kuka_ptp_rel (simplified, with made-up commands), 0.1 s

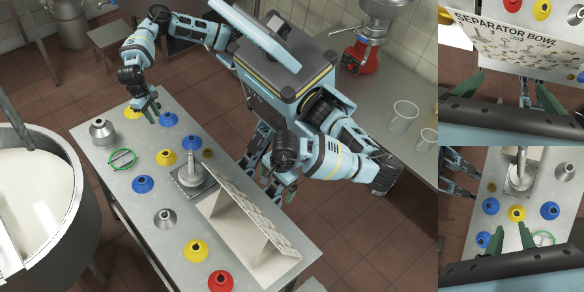R joints 132 43 -112 91 -52 80 -77, 492 -203 229, -17 31 -94, 88 47 0, 32. L joints 152 68 -106 113 114 -106 46, 380 360 333, 0 0 -100, 0 -100 0, 110. Torso joints 467. Base. Camera 936 773 1411, -38 -48 -79, -79 61 1

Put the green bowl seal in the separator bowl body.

R: PTP_REL {A1 -2.82, A2 0.89, A3 -0.22, A4 -2.02, A5 0.24, A6 -3.91, A7 2.65}
